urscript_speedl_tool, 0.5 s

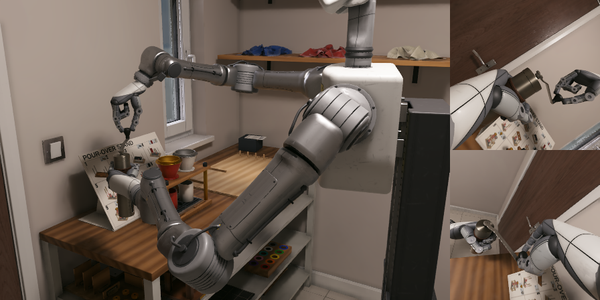R -312 303 1338, 1 100 0, -93 1 -38, 6, tips 16 36 133, 16 69 135, 7 48 67, -11 46 60. L -305 401 1263, -3 -15 99, 99 10 4, 0, tips 18 -42 121, 22 -45 100, 6 -35 93, -9 -30 83. Base. Camera 1564, 0 27 96, 100 1 0

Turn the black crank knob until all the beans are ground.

speedl(in_tool([-0.001, 0.001, 0.000, 0.00, 0.00, 0.00]), a=5) # right
rq_move(255) # right
set_thumb([0.000, 0.000, 0.000]) # right
set_index([0.000, 0.000, 0.000]) # right
set_middle([0.000, 0.000, 0.000]) # right
set_ring([0.000, 0.000, 0.000]) # right
speedl(in_tool([0.000, 0.000, 0.000, 0.00, 0.00, 0.00]), a=5) # left
rq_move(255) # left
set_thumb([-0.001, 0.003, 0.003]) # left
set_index([0.000, 0.000, 0.000]) # left
set_middle([0.000, 0.000, 0.000]) # left
set_ring([0.000, 0.000, 0.000]) # left
set_base([0.000, 0.000, 0.000])
